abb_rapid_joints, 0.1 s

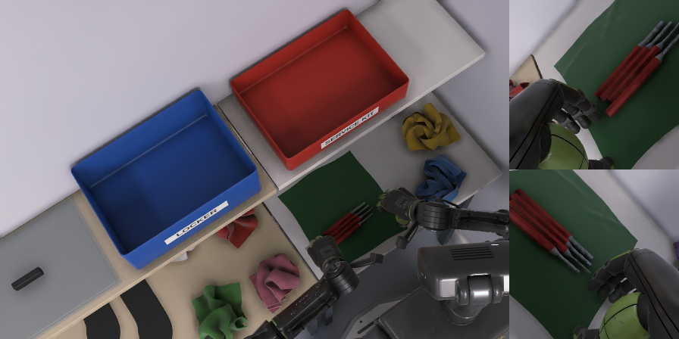R joints 4 34 -40 135 5 -84 41, 341 -126 33, 1 0 -100, 98 20 1, 43, tips 15 18 124, 21 76 125, 4 76 125, -13 77 122, -27 78 109. L joints 40 40 -80 131 11 -85 73, 344 80 33, 0 0 -100, -98 21 0, 43, tips 15 -18 124, 21 -75 126, 3 -76 125, -12 -76 122, -27 -78 110. Torso joints 427. Base. Camera -57 371 1932, 36 -13 -92, -55 -83 -10
T_ROB_R: MoveAbsJ [4.4,34.2,-40.1,134.7,5.1,-83.7,41.2], vmax, fine, tool0;
T_ROB_R: g_MoveTo 42.6;
T_ROB_R: Set_thumb [15.2,18.1,124.5];
T_ROB_R: Set_index [20.8,75.8,125.5];
T_ROB_R: Set_middle [4.1,75.6,125.2];
T_ROB_R: Set_ring [-12.8,76.5,121.8];
T_ROB_R: Set_little [-27.5,78.2,109.4];
T_ROB_L: MoveAbsJ [39.8,39.6,-79.9,131.2,10.7,-85.4,72.7], vmax, fine, tool0;
T_ROB_L: g_MoveTo 42.8;
T_ROB_L: Set_thumb [14.7,-17.9,124.4];
T_ROB_L: Set_index [21.3,-75.3,125.6];
T_ROB_L: Set_middle [3.5,-76.1,125.2];
T_ROB_L: Set_ring [-12.3,-76.0,121.7];
T_ROB_L: Set_little [-27.1,-77.6,109.6];
Set_torso [426.8];
Set_base [0.0,0.0,0.0];

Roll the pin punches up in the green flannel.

T_ROB_R: MoveAbsJ [4.0,34.3,-40.3,134.2,4.7,-83.0,41.3], vmax, fine, tool0;
T_ROB_R: g_MoveTo 42.9;
T_ROB_R: Set_thumb [15.2,18.2,123.7];
T_ROB_R: Set_index [20.8,75.6,125.5];
T_ROB_R: Set_middle [3.9,75.4,125.2];
T_ROB_R: Set_little [-27.4,78.6,109.3];
T_ROB_L: MoveAbsJ [39.5,39.4,-80.5,131.0,9.7,-85.4,73.3], vmax, fine, tool0;
T_ROB_L: Set_thumb [14.8,-17.8,124.4];
T_ROB_L: Set_index [21.2,-75.1,125.5];
T_ROB_L: Set_middle [3.5,-76.2,125.1];
T_ROB_L: Set_ring [-12.2,-76.0,121.6];
T_ROB_L: Set_little [-27.1,-77.8,109.6];
Set_base [-0.1,0.0,0.0];
